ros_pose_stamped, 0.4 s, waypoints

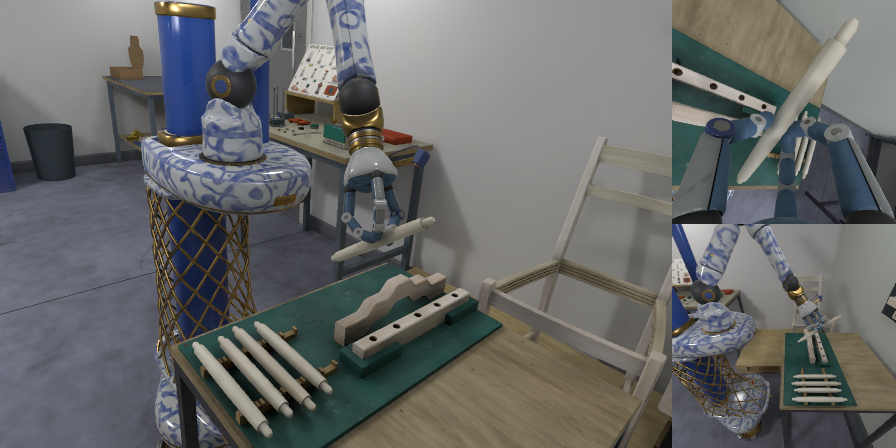R 569 -22 204, 57 -29 -77, -13 -96 26, 12, tips 0 -21 145, 5 9 141, -6 9 141. Base. Camera 991 -510 493, -67 63 -39, 66 75 7
pose: {position: {x: 0.5694, y: -0.0224, z: 0.2042}, orientation: {x: 0.940, y: -0.020, z: 0.306, w: 0.146}}
gripper: {position: 0.0121}
thumb: {thumb_x: 0.0000, thumb_y: -0.0207, thumb_z: 0.1454}
index: {index_x: 0.0051, index_y: 0.0093, index_z: 0.1407}
middle: {middle_x: -0.0060, middle_y: 0.0091, middle_z: 0.1408}
base: {forward: 0.0000, left: 0.0000, turn_left: 0.000}

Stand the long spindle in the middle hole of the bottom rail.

pose: {position: {x: 0.5879, y: 0.0154, z: 0.2330}, orientation: {x: 0.885, y: -0.003, z: 0.452, w: 0.112}}
gripper: {position: 0.0000}
thumb: {thumb_x: 0.0000, thumb_y: 0.0055, thumb_z: 0.1308}
index: {index_x: -0.0111, index_y: -0.0066, index_z: 0.1254}
middle: {middle_x: 0.0112, middle_y: -0.0066, middle_z: 0.1256}
base: {forward: 0.0001, left: -0.0001, turn_left: 0.000}
